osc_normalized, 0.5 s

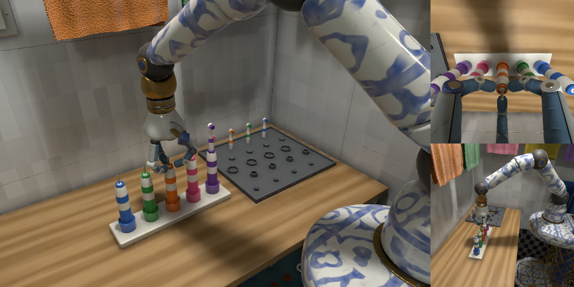R 538 215 141, -1 -1 -100, 50 87 -1, 23, tips 0 -20 132, 17 9 132, -17 10 132. Base. Camera -53 477 567, 72 -48 -50, -56 -83 -2

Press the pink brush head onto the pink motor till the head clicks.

[0.017, -0.001, 0.249, 0.000, 0.000, 0.000, 0.58, 0.000, -0.021, 0.006, 0.016, 0.010, 0.001, -0.013, 0.010, 0.001, 0.000, 0.000, 0.000]
